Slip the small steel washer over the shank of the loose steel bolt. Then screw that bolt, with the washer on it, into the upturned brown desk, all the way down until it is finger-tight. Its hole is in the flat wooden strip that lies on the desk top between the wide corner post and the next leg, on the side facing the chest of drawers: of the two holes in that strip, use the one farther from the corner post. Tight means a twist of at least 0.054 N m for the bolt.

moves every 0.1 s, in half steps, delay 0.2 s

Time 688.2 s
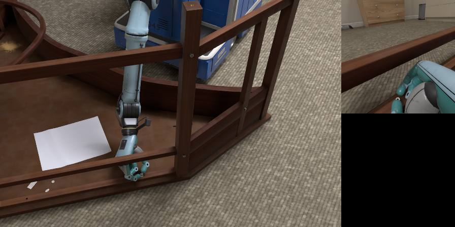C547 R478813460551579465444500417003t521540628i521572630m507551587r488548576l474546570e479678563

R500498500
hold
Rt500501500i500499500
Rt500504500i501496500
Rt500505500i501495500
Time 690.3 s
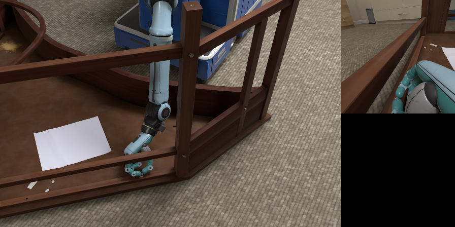C547 R478813460519578441404500470000t521543628i523565630m507552577r488549569l475548562e496675559

R506500501501560502500
R504500499503540500500m500501500r499502499l500501499
hold
R500500500500506500500
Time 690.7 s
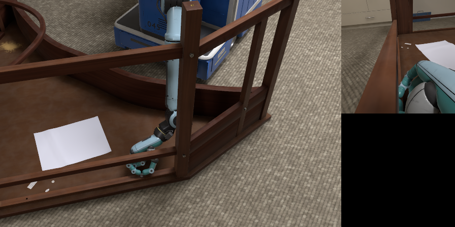C547 R478813460495578438400500508000t521543628i523565630m507553575r489550567l474549561e507678555

hold
hold
hold
Rt501510495i501492496
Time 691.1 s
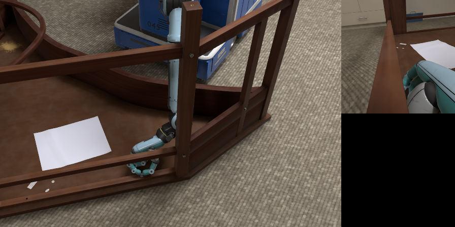C547 R478813460492579439401500513000t521543628i523565630m507554575r488551567l474549560e509680555

R499500498500496500500t500504498i500497498
R496500498500474500500t500499500i500501500
R493500498500450500500e458474508
R493500498500432500500t500499500i500501500e439474523
R494500499500430500500t500499500i500502500e432484534
